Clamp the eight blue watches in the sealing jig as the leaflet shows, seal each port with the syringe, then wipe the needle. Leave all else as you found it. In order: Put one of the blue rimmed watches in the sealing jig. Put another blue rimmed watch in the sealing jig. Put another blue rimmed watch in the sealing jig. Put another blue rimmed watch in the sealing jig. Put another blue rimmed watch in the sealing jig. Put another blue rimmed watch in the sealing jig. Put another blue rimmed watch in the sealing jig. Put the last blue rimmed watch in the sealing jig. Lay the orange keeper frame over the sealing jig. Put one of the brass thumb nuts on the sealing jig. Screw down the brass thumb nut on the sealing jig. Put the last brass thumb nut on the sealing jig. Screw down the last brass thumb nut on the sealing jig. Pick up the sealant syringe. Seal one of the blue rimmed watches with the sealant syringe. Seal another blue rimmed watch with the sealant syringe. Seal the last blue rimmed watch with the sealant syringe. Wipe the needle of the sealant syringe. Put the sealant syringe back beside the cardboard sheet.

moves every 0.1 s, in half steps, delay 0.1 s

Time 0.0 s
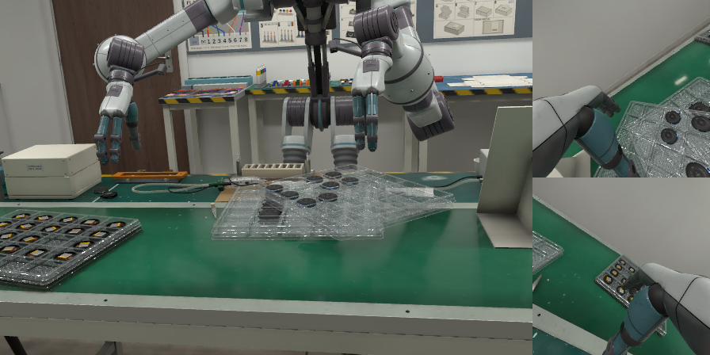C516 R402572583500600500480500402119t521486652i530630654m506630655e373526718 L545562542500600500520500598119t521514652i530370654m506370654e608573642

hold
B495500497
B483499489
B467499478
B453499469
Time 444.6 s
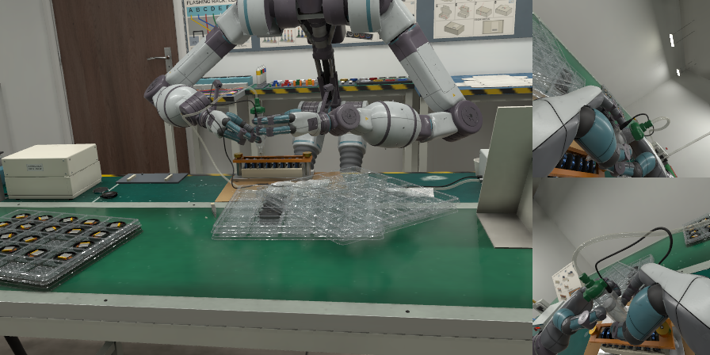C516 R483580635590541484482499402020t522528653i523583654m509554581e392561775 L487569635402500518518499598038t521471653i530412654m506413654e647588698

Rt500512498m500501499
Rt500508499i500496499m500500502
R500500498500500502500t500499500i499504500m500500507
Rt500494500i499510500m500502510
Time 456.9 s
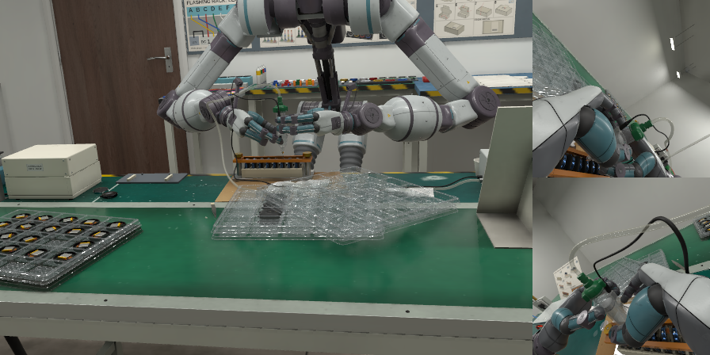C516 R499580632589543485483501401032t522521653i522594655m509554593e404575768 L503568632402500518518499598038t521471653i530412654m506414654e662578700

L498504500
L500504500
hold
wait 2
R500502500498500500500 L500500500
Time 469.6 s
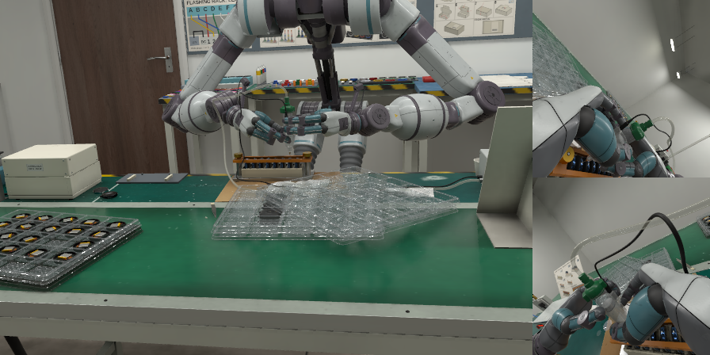C516 R504580632589543485483501401023t521526654i523585654m509554585e408579766 L508569632402499518518499598038t522471653i530412655m506414654e666574701

R502500500t500497500i499502500 L500494500
R508500498t500494500i499508500m500500503 L506492499
R514500497i499509500 L512490498
R522498497t500498500i499506500m500501504 L520494496
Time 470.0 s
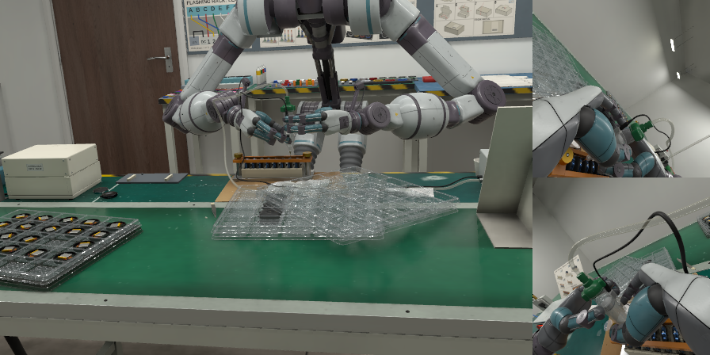C516 R505580631589543485483501401030t521522654i522590654m509554587e409580766 L509568631402500518518499598038t520471653i530413655m506414655e667574701

R524498497t500501500m500500505 L522498496
R518498498 L520502498
R510500498 L512502500
hold
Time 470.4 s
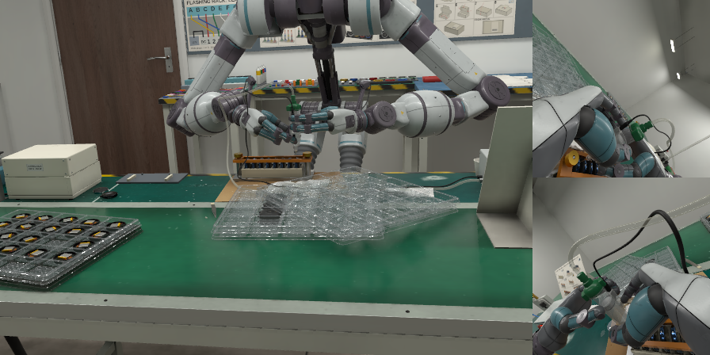C516 R509580631589543485483501401032t521521654i521594654m509554592e412583764 L513568631402500518518499598038t520471653i530413655m506414655e670571701

hold
R500500500
hold
L502500500t503477494m500508497
R500500500498500498500 L502502500
R500500500496500499500 L500504500
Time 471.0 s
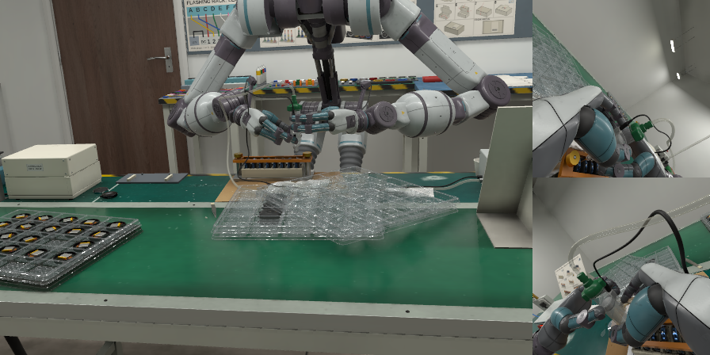C516 R510580631589543485483501401032t521521654i521594654m509554592e413583764 L513568631402499518518499598038t520471653i530413655m506414654e671570701

R500502500496500499500 L498504500
L500504500
L500506500
hold
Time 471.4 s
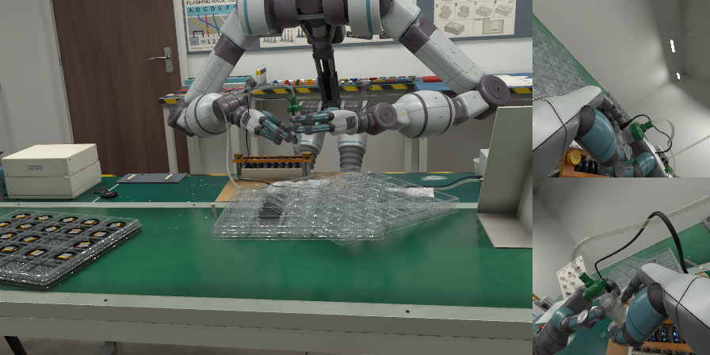C516 R510580631589542484483498401032t521521654i521594654m509554592e413583765 L513568631402499518518499598038t521471653i530413655m506414654e670571702

L500504500
hold
hold
L500500500
R500502500502500500500 L500498500
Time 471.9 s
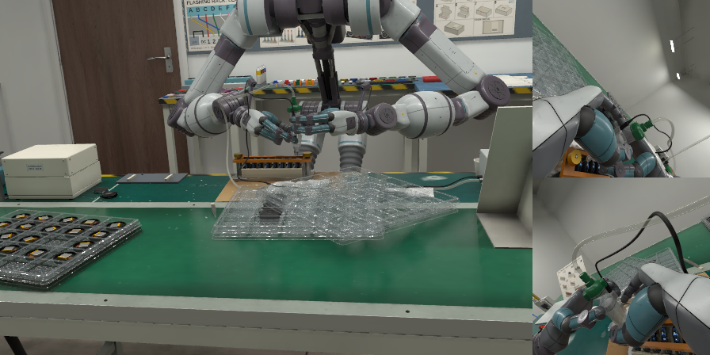C516 R510580631589542484483498401032t521521654i521594654m509554592e413583765 L513569631402499518518499598038t522471653i530412655m506414654e670571702

L500496500
hold
L500500500
L500504500
